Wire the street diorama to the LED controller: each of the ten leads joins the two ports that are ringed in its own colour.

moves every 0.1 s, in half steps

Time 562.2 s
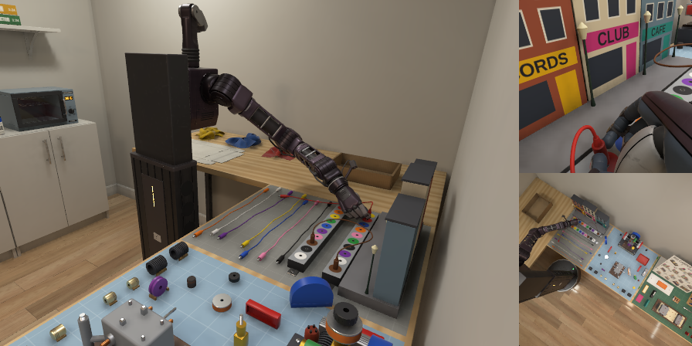C521 R588615469570571492491497400003t516528591i515548591m506538553r492536547l482535543e531580557

R500496502502502512500t500495500i499504500
R500492502503502520500
R500488502505502528500t500499500i500503500m500499502r500500501l500500501
R500486500505502534500t499500500m500499505r500497503l500499503
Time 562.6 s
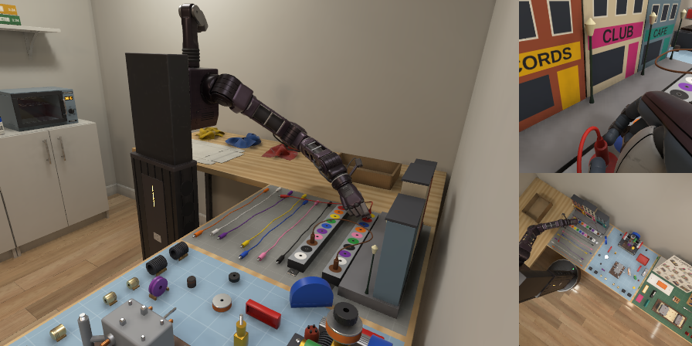C521 R588615469559580493490498401009t516524591i515553591m506538553r492536547l482535543e536573557

R500486500505502536500t499501500i500501500m500498506r500498505
R500486500505502536500m500499506r500499503l500499505
R500488500505502534500m499500505r500500502
R500488500505502534500r500500502
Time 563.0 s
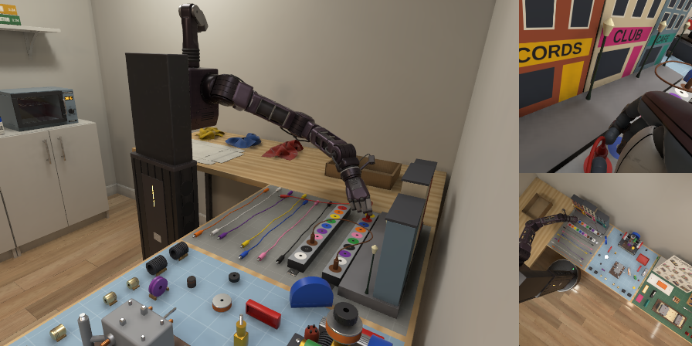C521 R588613469537593495489499401008t515525591i515554591m506536561r492534552l482533548e542563554

R498488500505502534500
R498490500503502526500m500500501r500500502
R498494500501502516500r500500502l501500501
hold
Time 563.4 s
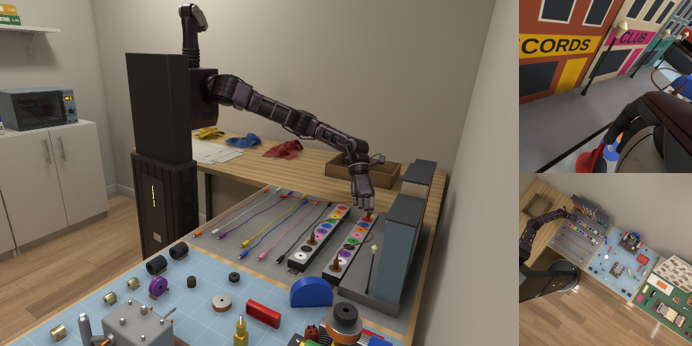C521 R587611469519598497488500401008t515525591i515554591m505536562r492534554l482533549e543560550

R498498502502500502500
Rr500500501
hold
hold
R502500502
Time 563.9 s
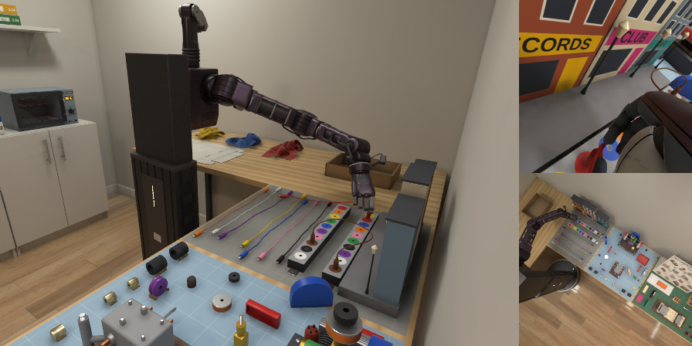C521 R587611469517599498487500401008t515525591i515554591m505536562r492534555l482533550e543560549

R504502500
hold
R500500500
hold
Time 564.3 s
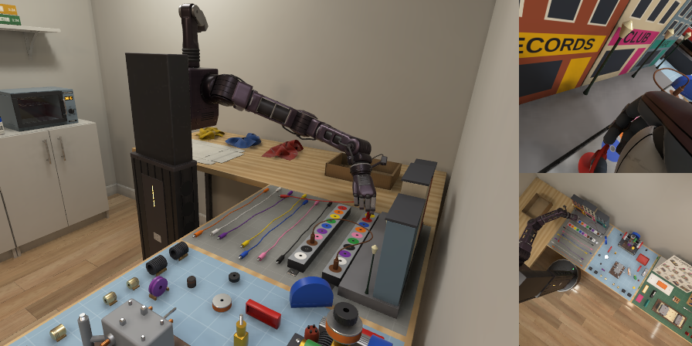C521 R588612469517599498487500401008t515525591i515554591m505536562r492534555l482533550e543560548

hold
Rt499505499i500495500
hold
hold
Ri501495500
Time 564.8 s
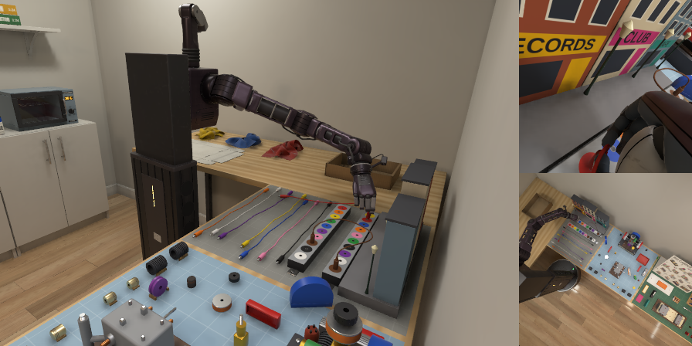C521 R588612469517598498487500401001t514529590i515550592m505536562r492534555l482533550e543560548

Rt500501500i500495500
Rt500502500i500495500
Rt500503500i500495499
R498498502t500501499i500497498
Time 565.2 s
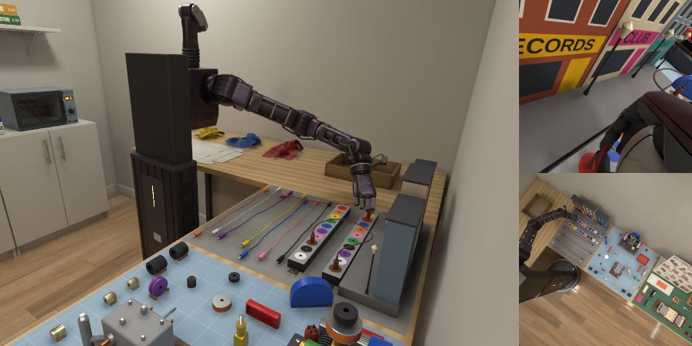C521 R588611469517598498487500401000t514530591i515546592m505536562r492534555l482533550e543560548

R498498502t501505498i501494497m500500498r500500498l500500498
Rt501508496i502491495m500500497
Rr500500497
Rm500500497l500500498
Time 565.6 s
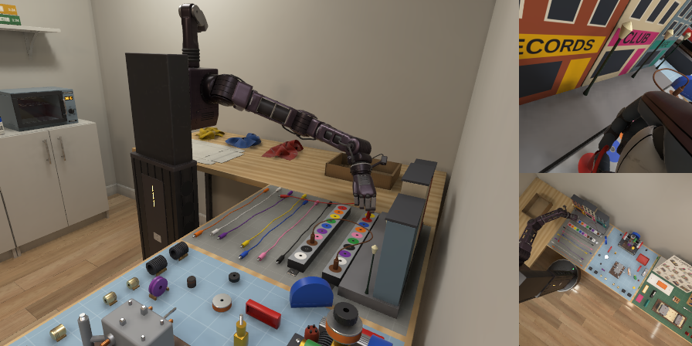C521 R588611469517598498487500401000t514530591i517545592m505536560r492533553l482533548e543560548

Rr500500498
Rm500500497r500500498l501500498
hold
Rt501509496m500500497r500500498l500500498
hold
Rm500500498r500500498l500500498
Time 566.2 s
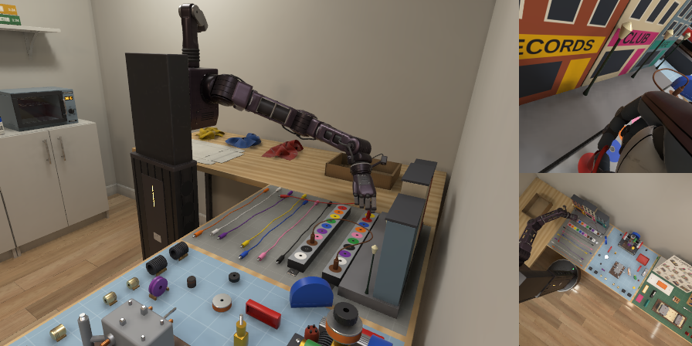C521 R588611469517598498487500401000t514530591i517545592m505536555r492533550l482533545e543560548

R496504502
R494508500
R494516500m500501499r500501499l500501499
R498522500
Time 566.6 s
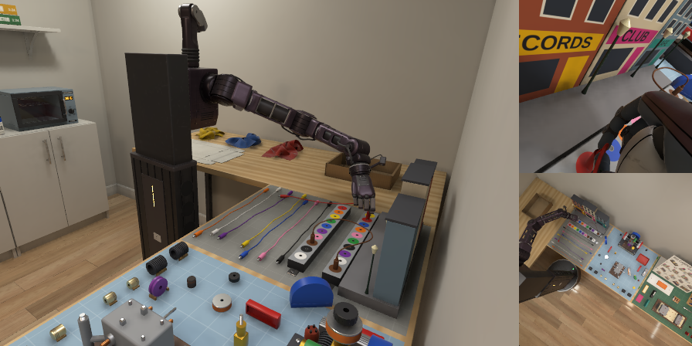C521 R587612469518598498487500401000t514530591i517545592m505536554r492533548l482534544e543561548

R500528502
R500532502
Rm500501499r499501499l500501499
hold
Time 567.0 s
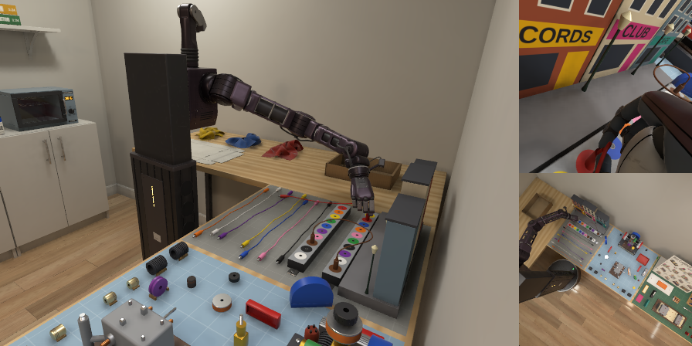C521 R587614468518598497487500401000t514529589i517545591m505538553r491535547l482535543e543562547

hold
R504512504t502508498i500492497m500500501r500501501l500500501
R504502504t501503500i499498499m500499504r500500503l500500502e504492504
R502496502t501497501i499506500m500500506r500499506l500499504
R498490502t502495501i499509500m500498507r500499504l500498504
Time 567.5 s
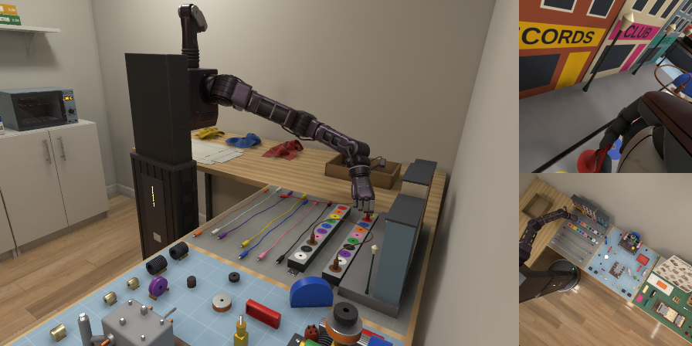C521 R587613469517598498487501401000t513529589i516546591m505537556r491535550l481535545e543561548

R484480503i498509500m500499506l500499503
R468468507500498502500i499505501r500500502
R466444507500490504500t500499500l501500501
R470424507500484508500l501500501
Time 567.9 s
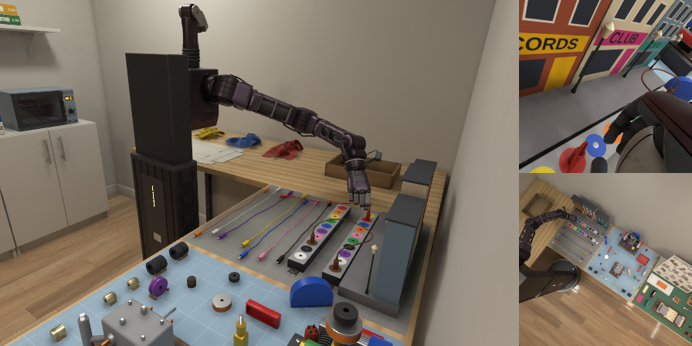C521 R583606469516599499491500400008t515525590i515555592m505536562r491534553l481534548e544557553

R464422513500480510500r500500502l500500501
R453430525500476510500l500500501
R443446542500474510500
R432462554500474508500
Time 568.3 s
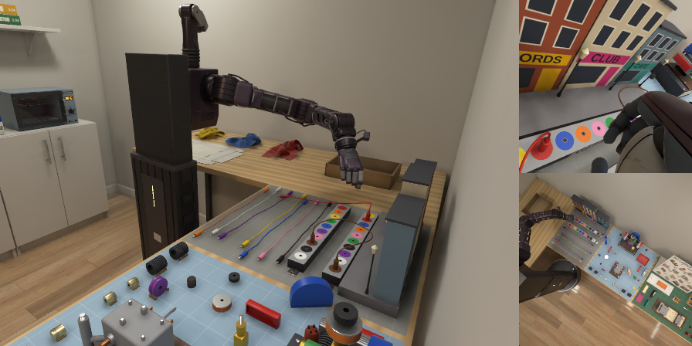C521 R573592475509600501507500400009t515525590i515555592m505536562r491534555l482534549e545550562

R426474560500476508500
R430482556500478508500
R447490542500482506500
R463494529500488504500
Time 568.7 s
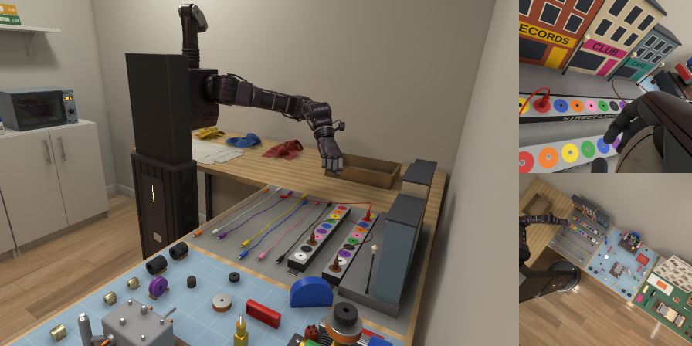C521 R560587486505600501523500403009t515525590i515555592m505536562r491534555l482534549e542549574

R482498515500494504500
R494500506500498502500
R498500500
hold
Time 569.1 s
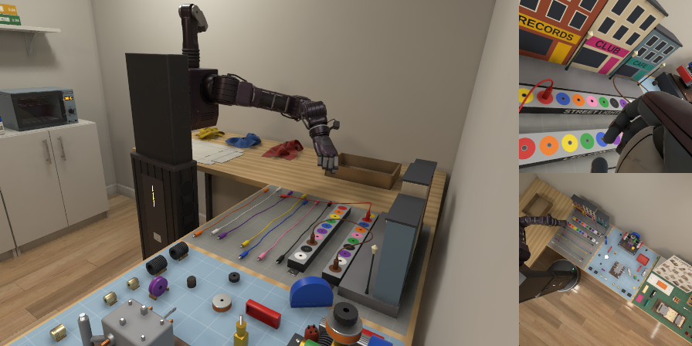C521 R558587488503600501526500403009t515525590i515555592m505536562r491534555l482534549e541549575

hold
hold
B496501500
B486506500
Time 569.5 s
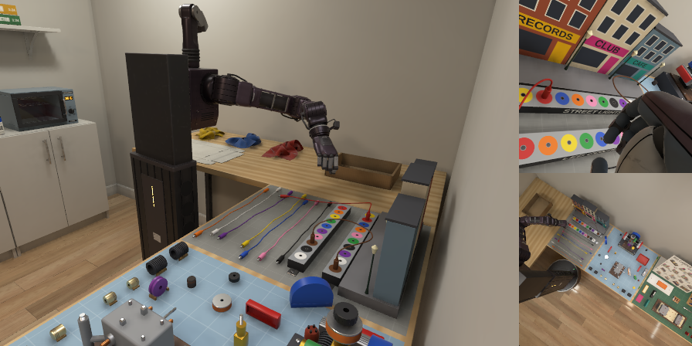C521 R557587487503600501526500403009t515525590i515555592m505536562r491534555l482534549e541549575

B473512500
B460517500
B451520500
B447522500
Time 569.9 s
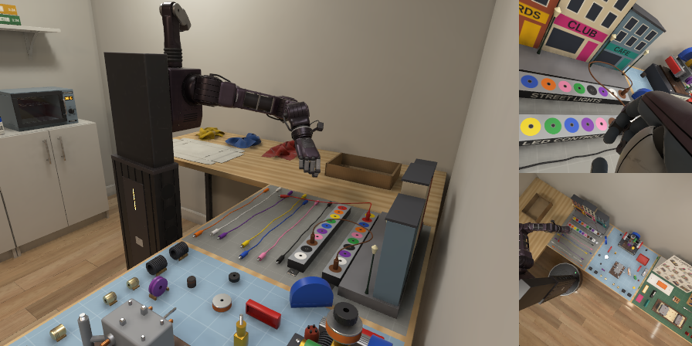C521 R543587479503600501526500403009t515525590i515555592m505536562r491534555l482534549e526549566

B449521500
B454519500
B464515500
B477509500
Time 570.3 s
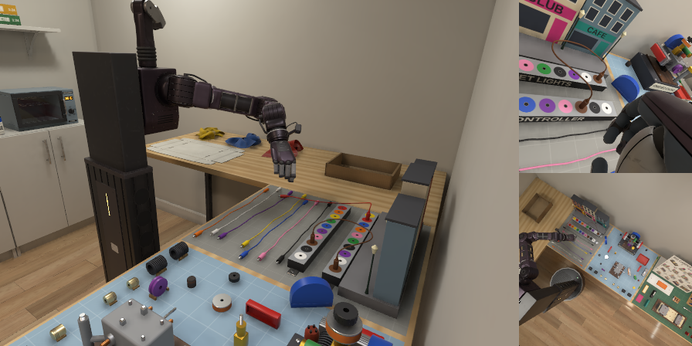C521 R522587467504600501526500403009t515525590i515555592m505536562r491534555l482534549e508549556

hold
hold
hold
hold
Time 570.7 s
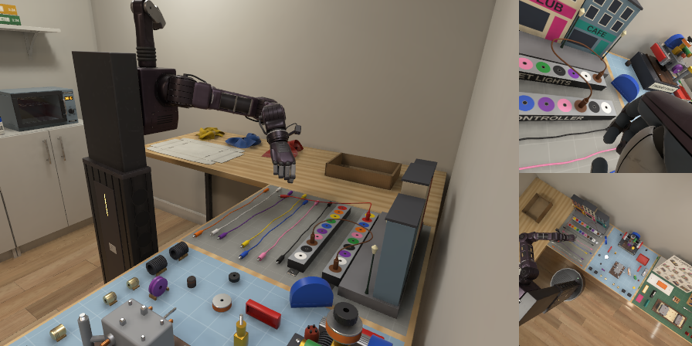C521 R523588467503600501526500403009t515525590i515555592m505536562r491534555l482534549e506549554

hold
hold
hold
hold
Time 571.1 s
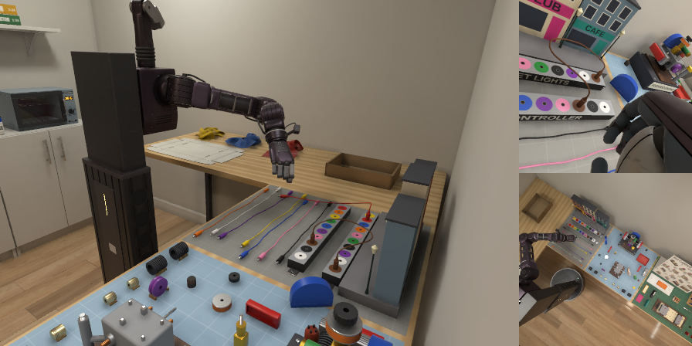C521 R522587467503600501526500403009t515525590i515555592m505536562r491534555l482534549e506549554

hold
R500496498498500498500
R508494490494500494500
R521488479488500488500e500516488
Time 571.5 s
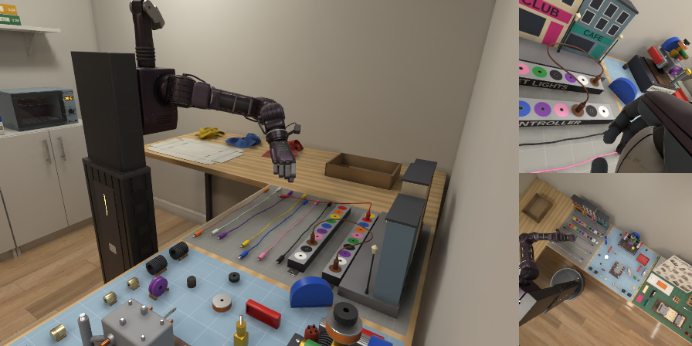C521 R524587465506600498526497403009t515525590i515555592m505536562r491534555l482534549e506550554

R535482469483498481500e499528484
R545474461479498477500e497536480
R555466456475496471500e495542476
R563458454471494463500e493548470
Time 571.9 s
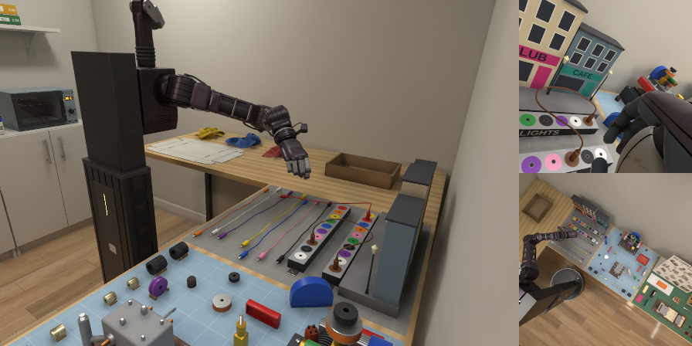C521 R535581456524595483525476406009t515525590i515555592m505536562r491534555l482534549e505556550

R571450456467492457500e489554466
R575442460468490451500e485560460
R579436466470486447500e484562449
R579430474474482443500e480562443
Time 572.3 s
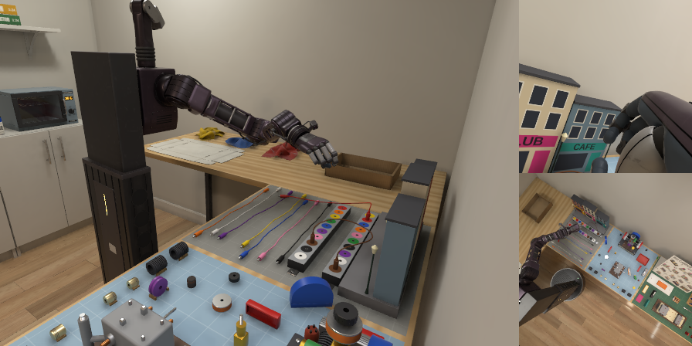C521 R551570448552579468521451415009t515525590i515555592m505536562r491534555l482534549e503568542

R576430486478480441500e476560437
R572430496482476437500e470558429
R562436504488470438500e466554423
R552438508494466440500e465548413
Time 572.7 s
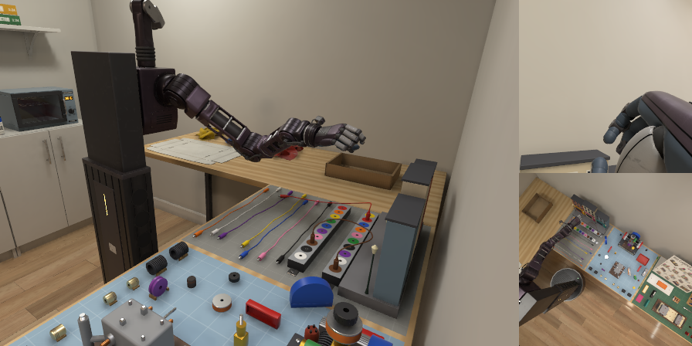C521 R569553447588540474508434426009t515525590i515555592m505536562r491534555l482534549e497579528

R540436511494464450500e463538403
R530426515485464468500e461524393
R525418529470464485500e464506385
R526418549458466501500e468488385
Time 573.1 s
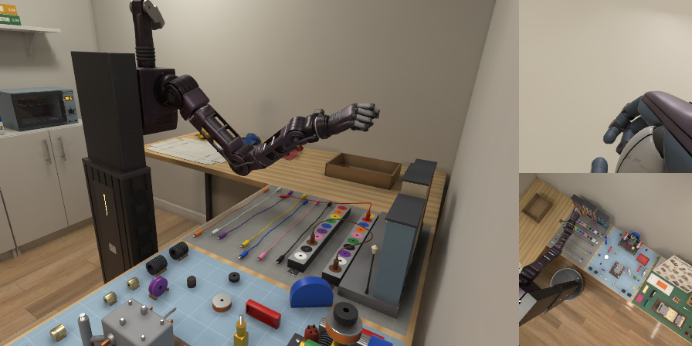C521 R576537452598521494513422439009t515525590i515555592m505536562r491534555l482534549e490585507

R530426569450468512500e473472393
R533440589443470522500e481458401
R533458605439470526500e485450411
R530480615437472528500e488444424
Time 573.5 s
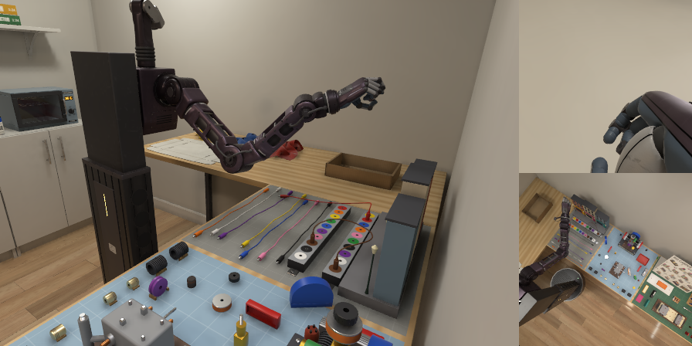C521 R583526470593536504536409480009t515525590i515555592m505536562r491534555l482534549e485577487

R526502615441472528500e494440436
R521522611445474530500e498440448
R515538603449476530500e501444460
R509546592453478527500e505448470
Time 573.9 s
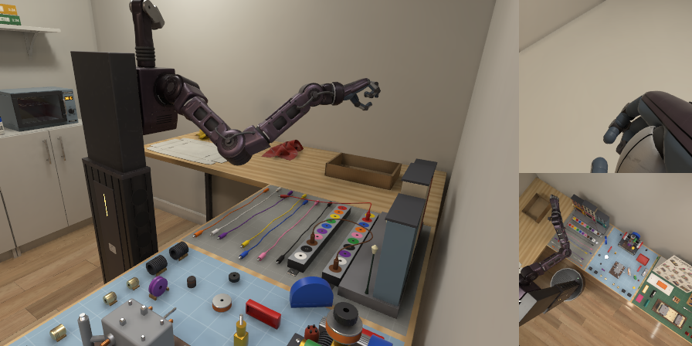C521 R588533492582557502555419522009t515525590i515555592m505536562r491534555l482534549e485565476

R505550580459480525500e507452478
R500550566465484523500e506458484
R496548552471486519500e506468490
R495540538478490515500e506474494
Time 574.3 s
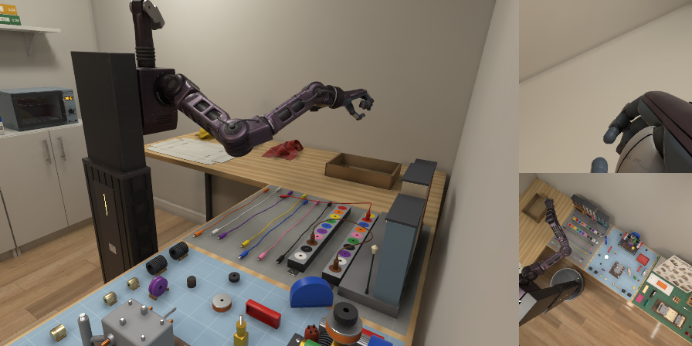C521 R588544505573568495562437546009t515525590i515555592m505536562r491534555l482534549e486557472

R495528528484492511500e506480496
R495518516490496508500e504488498
R498508508
hold
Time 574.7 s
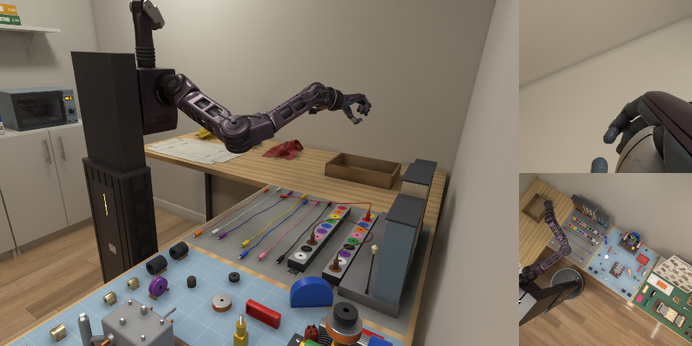C521 R587547507570571493564443551009t515525590i515555592m505536562r491534555l482534549e486554472

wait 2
R498504504500498502500
R496524510498496510500
R494556516493492522500
R485588524491486534500e506498504
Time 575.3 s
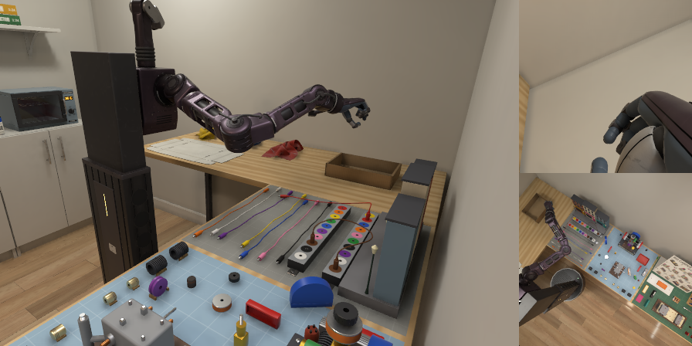C521 R587553509564577493567449554009t515525590i515555592m505536562r491534555l482534549e487553472

R473614529491480544500e506500506
R459634531490474554500e506498506
R441644528490470560500
R421646526492466566500
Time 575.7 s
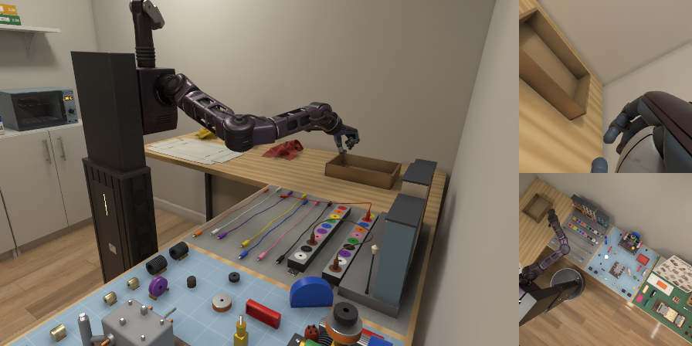C521 R577582515533594496569479569009t515525590i515555592m505536562r491534555l482534549e488553473

R405634519496462566500e512494508
R396618513504462566500e512492508
R394596507510464560500e510492506
R400572501514468554500e510494508
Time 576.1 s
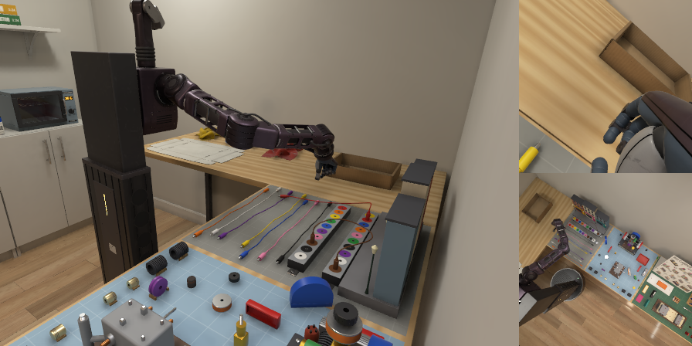C521 R556607518488599500551506586009t515525590i515555592m505536562r491534555l482534549e490552474

R408552497519472547500e506496506
R424532496523480539500e506496506
R438520492523486531500e504496504
R456510493519490521500e506496504
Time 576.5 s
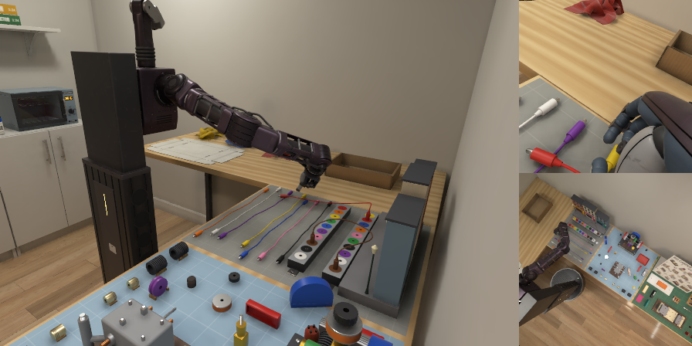C521 R540616517461592509536506593009t515525590i515555592m505536562r491534555l482534549e491552475

R470504495514494514500e504498504
R482500497510496508500e504500504
R490498500
hold
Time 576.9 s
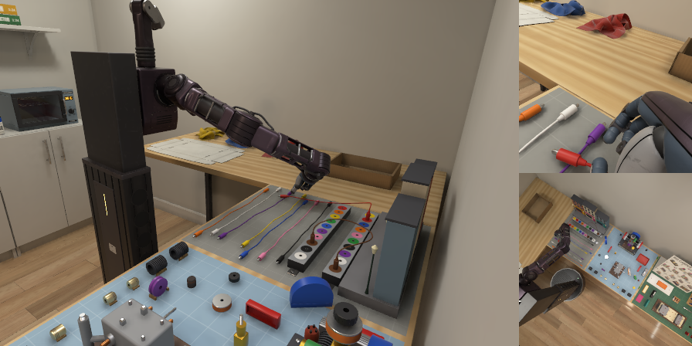C521 R534616516453587516531500595009t515525590i515555592m505536562r491534555l482534549e491551475

hold
R496500502
R490504504
R482510505500502500500
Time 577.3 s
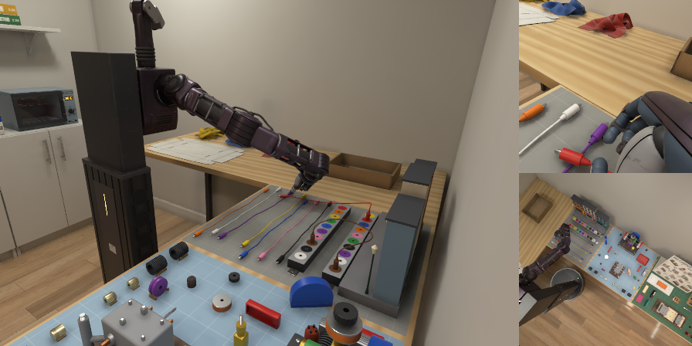C521 R533617516453587516531500595009t515525590i515555592m505536562r491534555l482534549e491551475

R470520509
R464526511500504500500
R472528509
R484526507
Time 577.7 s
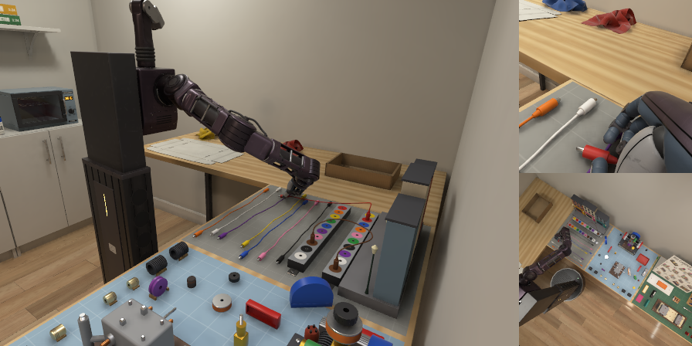C521 R527623518453587517533500594009t515525590i515555592m505536562r491534555l482534549e487554472

R494520504
R498512502
R498506502
Ri499500500
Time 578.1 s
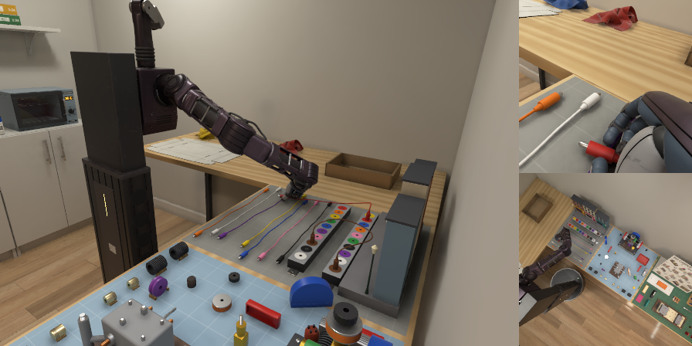C521 R527625518453587517533499594008t515525590i515554592m505536562r491534555l482534549e486556472

hold
hold
hold
hold
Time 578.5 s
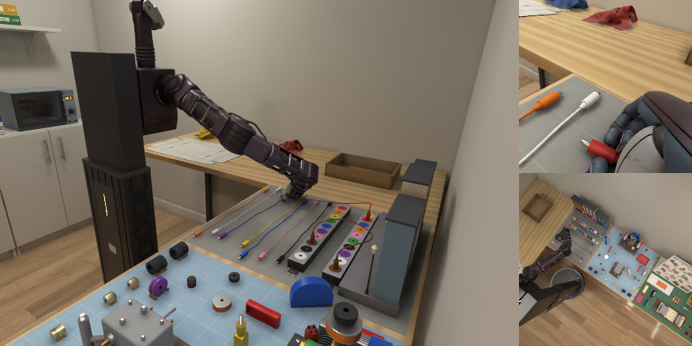C521 R527625518453587517533500594008t515525590i515554592m505536562r491534555l482534549e486556473

hold
hold
hold
Rt500503500i500497500l501499501
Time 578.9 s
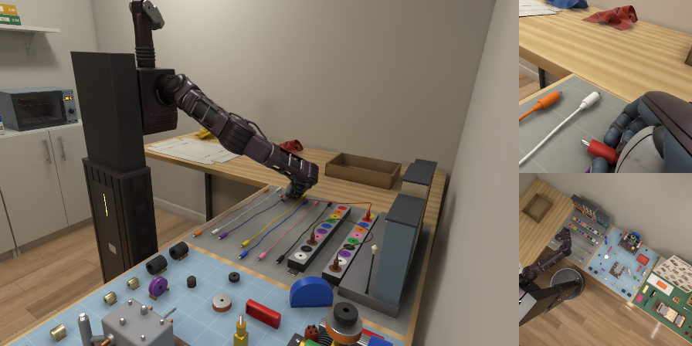C521 R527625518453587517533500594008t515525590i515554592m505536562r491534555l482534549e486556473

Rt500504500i501495500
Rt500504500
Ri501495500
Rt500497500i500499500
